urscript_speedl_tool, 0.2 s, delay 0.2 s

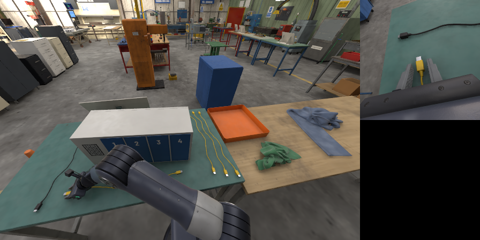R -565 692 208, -80 57 -17, -21 0 98, 33. Base. Head -4 42. Camera 707, 0 67 74, 100 0 0

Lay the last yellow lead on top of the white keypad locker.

speedl(in_tool([0.000, 0.000, 0.000, 0.00, 0.00, 0.00]), a=5)
rq_move(255)
set_base([0.000, 0.000, 0.00])
set_head([0.00, 0.00])
